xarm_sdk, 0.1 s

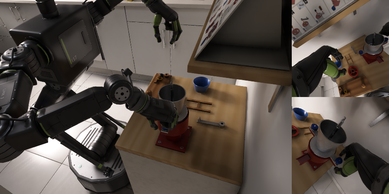R 542 -200 174, 4 3 -100, 89 44 5, 28, tips 15 17 124, 15 76 125, 7 44 74, -10 41 65, -22 40 58. L 462 85 323, -1 -18 -98, -100 -1 1, 35, tips 15 -21 124, 24 -72 125, 6 -72 125, -10 -40 66, -21 -39 59. Base. Camera 687 -588 686, -34 66 -68, 92 37 -10
right.set_servo_cartesian([542.4, -200.4, 174.1, 177.0, -0.5, 116.5])
right.set_gripper_position(247)
right.move_thumb(14.7, 17.1, 124.0)
right.move_index(15.2, 76.2, 125.3)
right.move_middle(6.5, 43.8, 73.8)
right.move_ring(-9.9, 41.1, 64.6)
right.move_little(-21.9, 39.6, 57.9)
left.set_servo_cartesian([462.2, 84.6, 323.1, 179.6, -10.1, -89.2])
left.set_gripper_position(313)
left.move_thumb(15.0, -21.5, 124.5)
left.move_index(23.7, -71.8, 125.2)
left.move_middle(6.0, -71.8, 125.0)
left.move_ring(-9.8, -40.1, 66.1)
left.move_little(-21.2, -39.3, 59.3)
base.move(0.0, 0.0, 0.0)

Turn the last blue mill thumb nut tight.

right.set_servo_cartesian([540.2, -199.8, 171.1, 171.5, -1.3, 109.5])
right.set_gripper_position(250)
right.move_thumb(14.7, 16.6, 124.0)
right.move_index(15.2, 76.3, 125.3)
right.move_middle(6.6, 43.9, 73.4)
right.move_ring(-9.9, 40.1, 65.6)
right.move_little(-20.9, 39.5, 59.6)
left.set_servo_cartesian([462.1, 84.3, 323.2, 179.6, -10.1, -89.2])
left.move_thumb(14.9, -21.1, 124.0)
left.move_index(23.7, -71.6, 125.1)
left.move_middle(6.0, -72.0, 124.9)
left.move_ring(-9.9, -40.4, 65.6)
left.move_little(-20.9, -39.3, 59.4)
base.move(0.0, 0.1, 0.0)
